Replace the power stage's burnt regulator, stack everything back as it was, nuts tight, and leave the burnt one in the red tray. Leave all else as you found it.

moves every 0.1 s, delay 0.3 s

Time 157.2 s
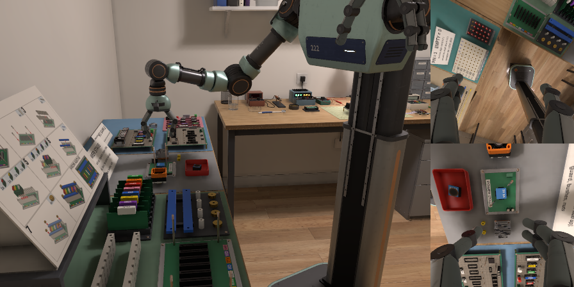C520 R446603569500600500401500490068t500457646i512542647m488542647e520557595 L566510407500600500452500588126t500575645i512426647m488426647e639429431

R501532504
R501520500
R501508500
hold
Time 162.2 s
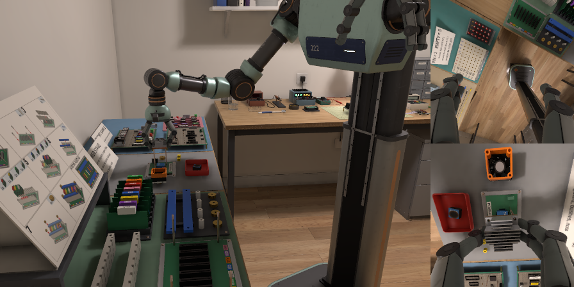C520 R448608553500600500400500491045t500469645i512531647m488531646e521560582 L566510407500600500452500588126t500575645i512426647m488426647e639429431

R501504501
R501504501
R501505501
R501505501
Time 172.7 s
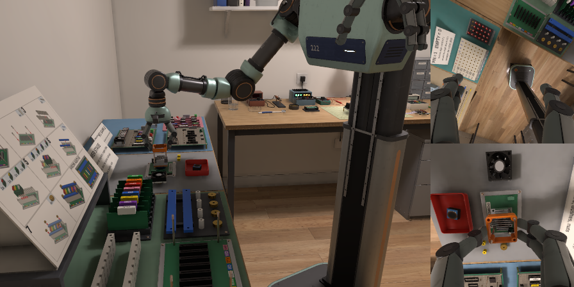C520 R448610553500600500400500491046t500468645i512531647m488531647e522560582 L566510407500600500452500588126t500575645i512426647m488426647e639429431

R501504500
R501505500
R501505501
R501505501
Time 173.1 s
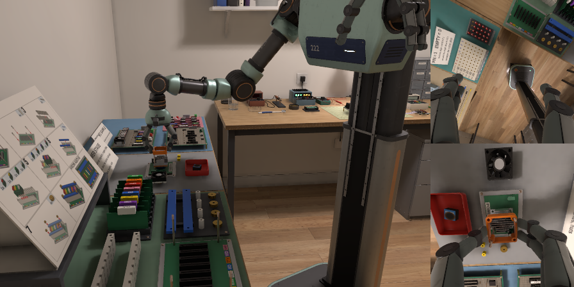C520 R448612553500600500400500491046t500468645i512531647m488531647e522560582 L566510407500600500452500588126t500575645i512426647m488426647e639429431

R501504500
R501504500
R501504501
R501504501
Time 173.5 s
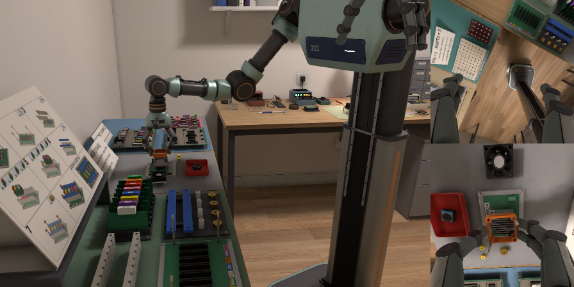C520 R448614553500600500400500491046t500468645i512531647m488531647e522561582 L566510407500600500452500588126t500575645i512426647m488426647e639429431

R501503500
hold
hold
R501499501
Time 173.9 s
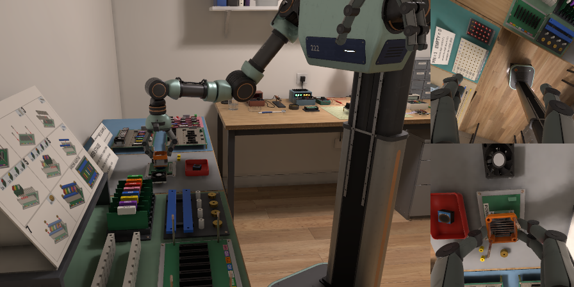C520 R448616553500600500400500491046t500468645i512531647m488531647e522561581 L566510407500600500452500588126t500575645i512426647m488426647e639429431

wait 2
Rt500505499i500496499m500496499
Rt500499500i500499500m500499500
R501498501t500498500i500501500m500502500
R501496501t500497500i500503500m500503500
R501491500t500497500i500504500m500504500
R500483500t500493500i500508500m500507500
R500471500
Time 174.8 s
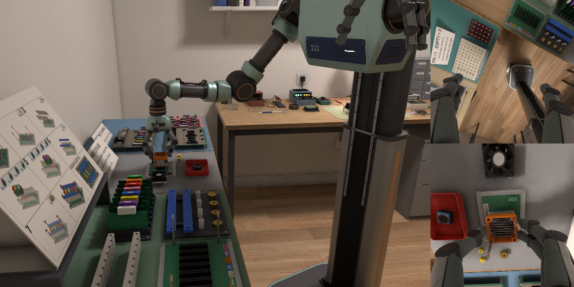C520 R448617553500600500400500491048t500467645i512532647m488532647e523561581 L566510407500600500452500588126t500575645i512426647m488426647e639429431

R501464499
R502471490i500502500
R504483478
R506493462
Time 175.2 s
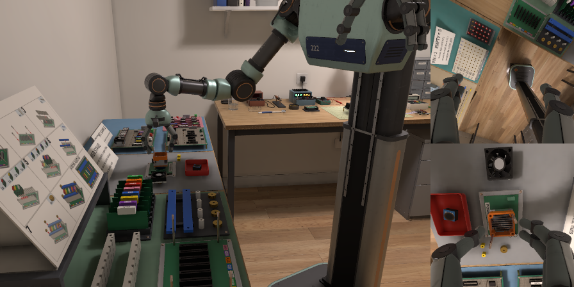C520 R448610553500600500400500491060t500461645i512538647m488538647e522560582 L566510407500600500452500588126t500575645i512426647m488426647e639429431

R507499452
R508508451
R507518457500499500500
R505530473
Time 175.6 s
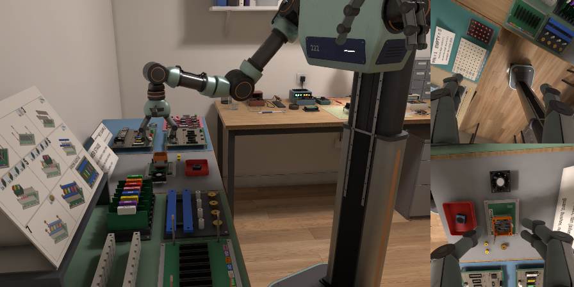C520 R449602544500600500400500491063t500459645i512540647m488540647e520559575 L566510407500600500452500588126t500575645i512426647m488426647e639429431

R503538488
R502534498
R501524501
R500510501
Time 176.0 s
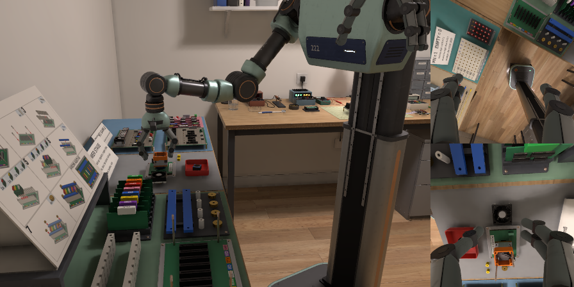C520 R450610526501600500401501490063t500459645i512540647m488540647e522557561 L566510406500600500452500588126t500575645i512426647m488426647e639429431

hold
R501499500
hold
R501500501t500504500i500496500m500496500
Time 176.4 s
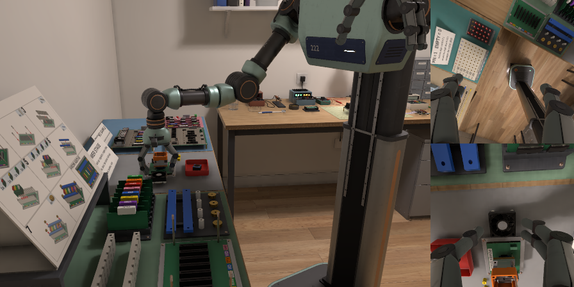C520 R451620525500600500400500490063t500459645i512540647m488540647e522558560 L566510407500600500452500588126t500575645i512426647m488426647e639429431

R501504502t500505500i500495500m500495500
R501508501t500505500i500495500m500495500
R500510501t500505500i500495500m500495500
R500508501t500505500i500495500m500495500
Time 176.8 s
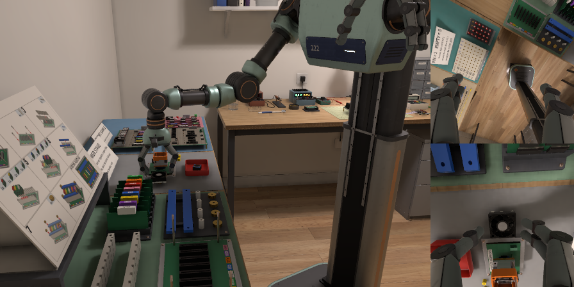C520 R451621525500600500400500490060t500461645i512538647m488538647e522558560 L566510407500600500452500588126t500575645i512426647m488426647e639429431

R501505501t500505500i500495500m500495500
R501501501t500505500i500495500m500495500
Rt500501500i500499500m500499500
Rt500504499i500497499m500497499
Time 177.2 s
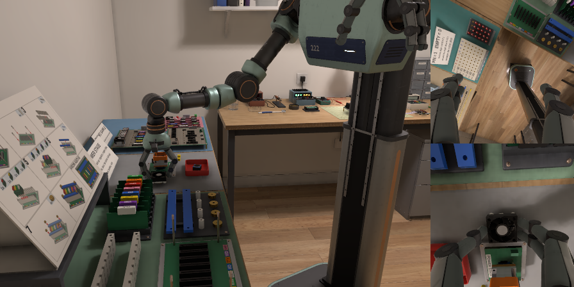C520 R451625525500600500400500490049t500467646i512533647m488533647e522557560 L566510407500600500452500588126t500575645i512426647m488426647e639429431

Rt500507498i500495499m500495499
R501499501t500510498i500493499m500493499
R501495501t500509498i500493499
R501488501m500493499
R500478501t500509498
R500469501
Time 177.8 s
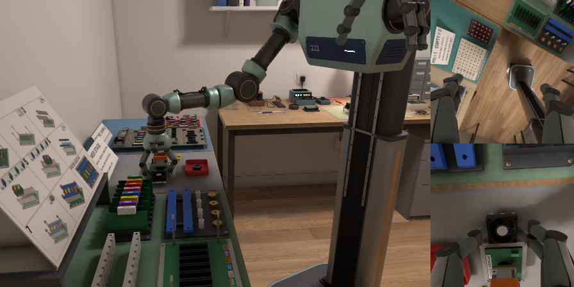C520 R451625525500600500400500490046t500468645i512531647m488531647e522557560 L566510407500600500452500588126t500575645i512426647m488426647e639429431

R500462502
R500459504
R499464512
R498473521
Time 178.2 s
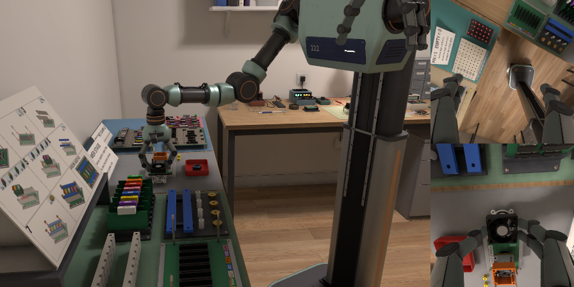C520 R451615525500600500401500490046t500469645i512531647m488531647e522558560 L566510407500600500452500588126t500575645i512426647m488426647e639429431

R497484530
R496491538
R496498540
R496499539
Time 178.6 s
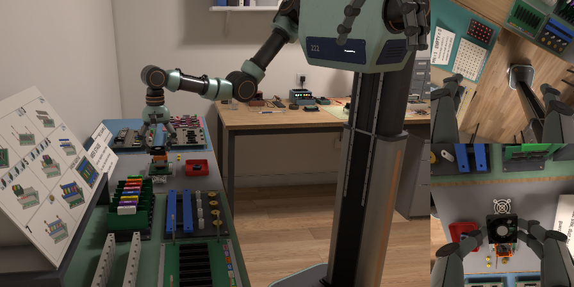C520 R450602531500600500400500490046t500469645i512531647m488531647e521558564 L566510406500600500452500588126t500575645i512426647m488426647e639429431

R497500535
R497501526
R499504516
R500506507
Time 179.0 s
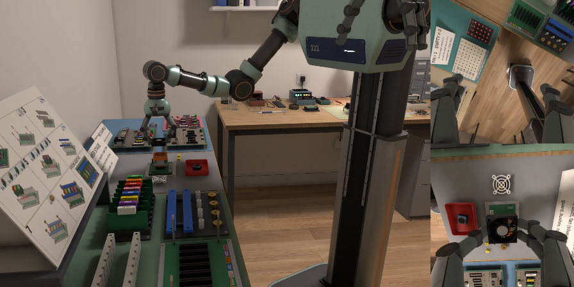C520 R449601547500600500401500490046t500469645i512531647m488531647e520559577 L566510407500600500452500588126t500575645i512426647m488426647e639429431

hold
hold
hold
hold
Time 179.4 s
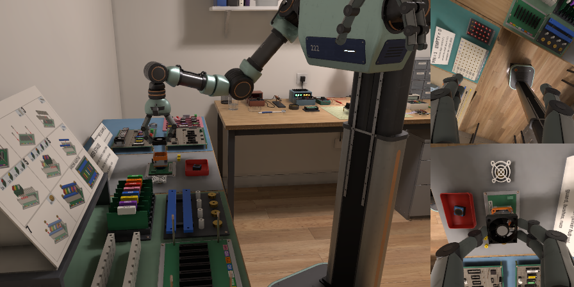C520 R448603553500600500400500490046t500469645i512531647m488531647e520559583 L566510407500600500452500588126t500575645i512426647m488426647e639429431

R501500501
R501501500
R501502500
R501502500
R501502501
R501502501
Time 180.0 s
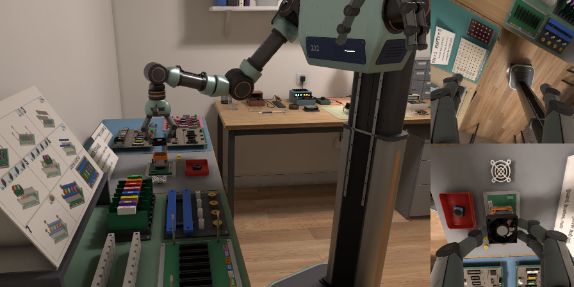C520 R448603553500600500400500490046t500469645i512531647m488531647e521559583 L566510407500600500452500588126t500575645i512426647m488426647e639429431

R501503501
R501504501
R501504501
R501504501
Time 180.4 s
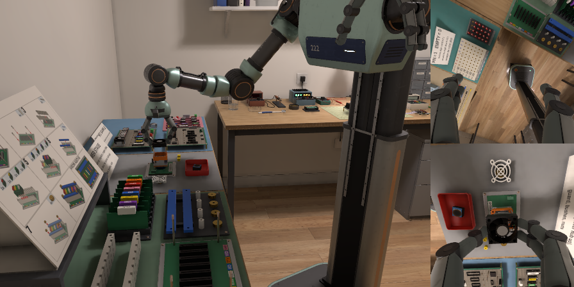C520 R448604553500600500400500490046t500469645i512531647m488531647e521559583 L566510407500600500452500588126t500575645i512426647m488426647e639429431

R501504500
R501504500
R501504501
R501505501
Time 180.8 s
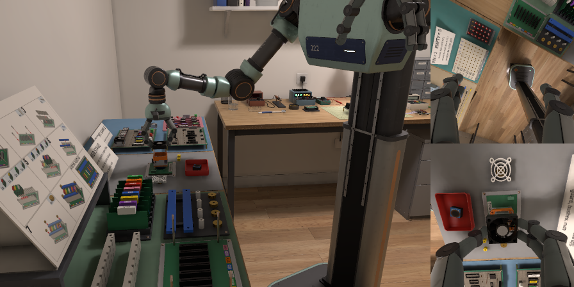C520 R448607553500600500401500490046t500469645i512531647m488531647e521560583 L566510407500600500452500588126t500575645i512426647m488426647e639429431

R501505501
R501505501
R501504501
R501504500
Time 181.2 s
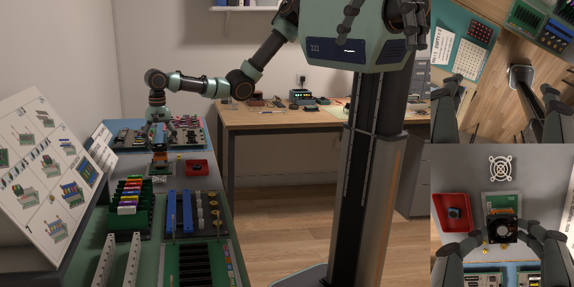C520 R448609553500600500401500490046t500469645i512531647m488531647e522560582 L566510407500600500452500588126t500575645i512426647m488426647e639429431

R501504500
R501504500
R501504501
R501503501
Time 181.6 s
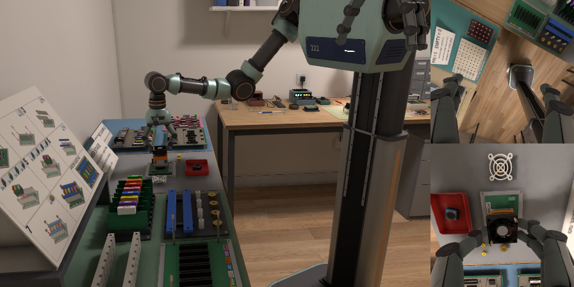C520 R448611553500600500401500490046t500469645i512531647m488531647e522560582 L566510407500600500452500588126t500575645i512426647m488426647e639429431

hold
R501500500
hold
hold
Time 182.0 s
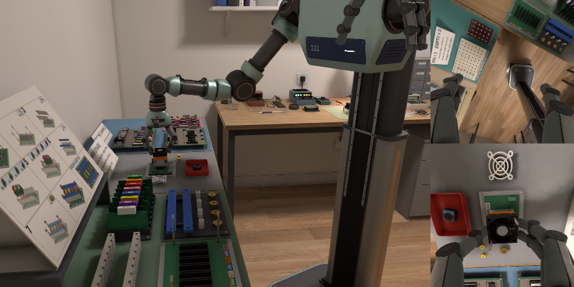C520 R448613553500600500401500490046t500469645i512531647m488531647e522560582 L566510407500600500452500588126t500575645i512426647m488426647e639429431

Rt500506499i500494499m500494499
R501499501t500502500i500498500m500498500
R501498501t500499500i500501500m500501500
R501497501t500498500i500502500m500502500
R501491501t500497500i500503500m500503500
R501483500t500496500i500504500m500504500
R501474499t500493500i500507500m500507500
R501470495
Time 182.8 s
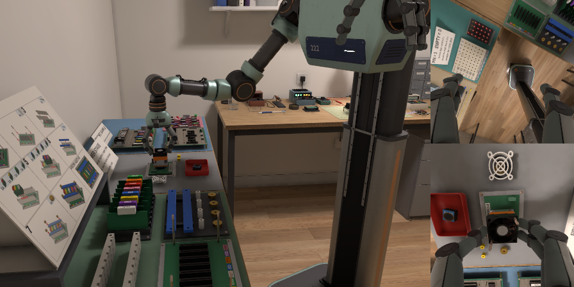C520 R448613553500600500401500490049t500467645i512533647m488533647e522561582 L566510407500600500452500588126t500575645i512426647m488426647e639429431

R503480481500501500500i500504500m500504500
R505491466t500498500
R506499455500501500500
R506503450500501500500
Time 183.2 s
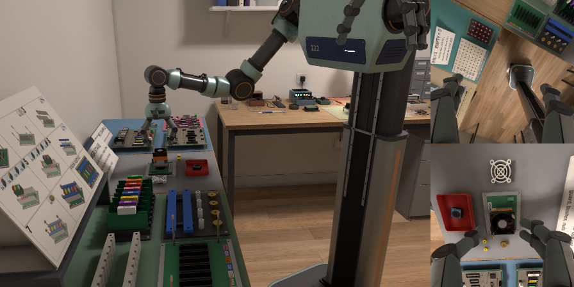C520 R448604552500600500400500490061t500461645i512539647m488539647e521559582 L566510407500600500452500588126t500575645i512426647m488426647e639429431

R506515456500501500500
R506529466
R504541481
R501543494
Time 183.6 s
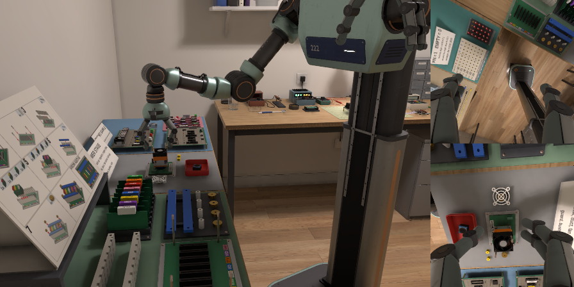C520 R449603535500600500400500492064t500459645i512540647m488540647e521558568 L566510407500600500452500588126t500575645i512426647m488426647e639429431

R501534501
R501523502
R501510501
hold
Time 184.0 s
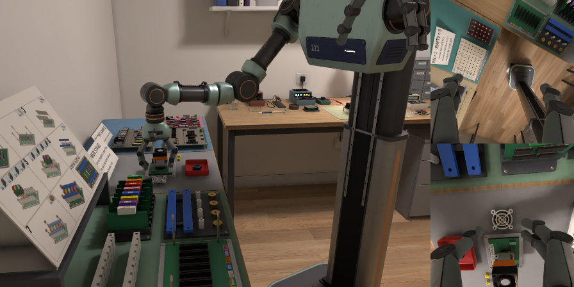C520 R450618525501600500400501492064t500459645i512540647m488540647e522557560 L566510406500600500452500588126t500575645i512426647m488426647e639429431

R501499501
hold
Rt500504500i500496500m500496500
R500502501t500505500i500495500m500495500
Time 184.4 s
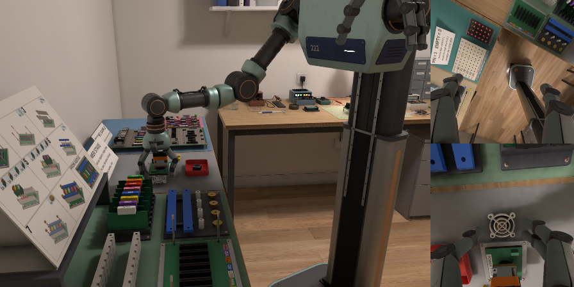C520 R450624525500600500400500492064t500459645i512540647m488540647e522557560 L566510407500600500452500588126t500575645i512426647m488426647e639429431

R501505501t500505500i500495500m500495500
R501507501t500505500i500495500m500495500
R501506501t500505500i500495500m500495500
R501504501t500505500i500495500m500495500
Rt500505500i500494500m500495500
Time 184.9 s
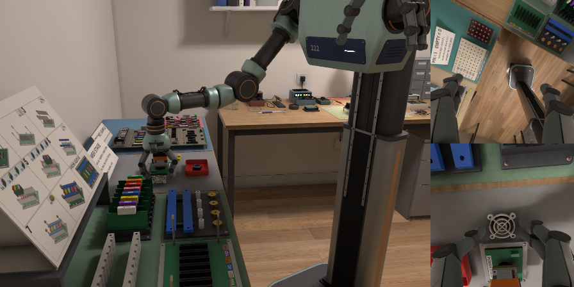C520 R450625525500600500400500492056t500463645i512536647m488536647e522557559 L566510407500600500452500588126t500575645i512426647m488426647e639429431

Rt500505500i500494500m500494500
Rt500502500i500494500m500494500
Ri500498499m500498499
R500498501t500506499i500497499m500497499
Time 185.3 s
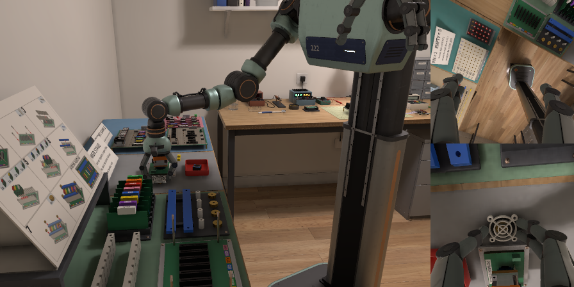C520 R451628525500600500400500492045t500469646i512531647m488531647e521557559 L566510407500600500452500588126t500575645i512426647m488426647e639429431

R500494501m500498499
R500488501i500496499m500497499
R501478501
R501469501
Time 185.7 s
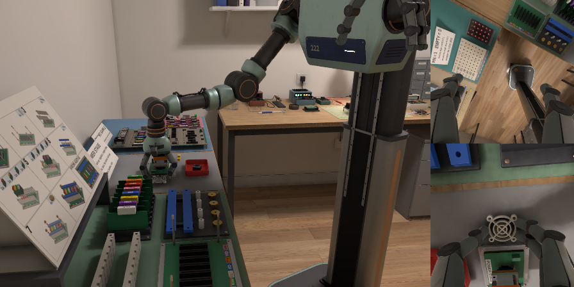C520 R450627525500600500400500492043t500469646i512529647m488529647e521557559 L566510407500600500452500588126t500575645i512426647m488426647e639429431

R501461501
R501458503
R499462510500499500500
R498470520
